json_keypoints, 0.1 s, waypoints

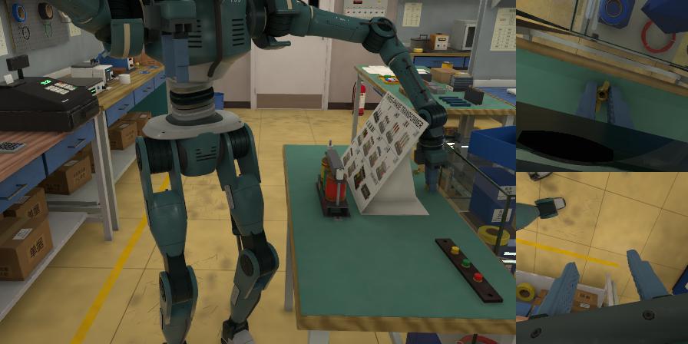R 413 -197 398, 0 0 -100, 100 -1 0, 57. L 393 559 14, 6 13 -99, 90 -44 0, 14. Base. Camera 1176 -445 525, -81 44 -37, 48 88 0
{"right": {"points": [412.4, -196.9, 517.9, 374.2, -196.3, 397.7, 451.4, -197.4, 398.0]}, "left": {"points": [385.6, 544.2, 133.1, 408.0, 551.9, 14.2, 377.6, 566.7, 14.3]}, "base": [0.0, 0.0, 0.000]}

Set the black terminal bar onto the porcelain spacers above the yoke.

{"right": {"points": [412.4, -196.8, 517.2, 374.1, -196.5, 397.1, 451.4, -197.5, 397.3]}, "left": {"points": [386.2, 544.1, 132.2, 405.7, 552.4, 13.2, 380.0, 565.2, 13.3]}, "base": [0.3, 0.2, 0.000]}
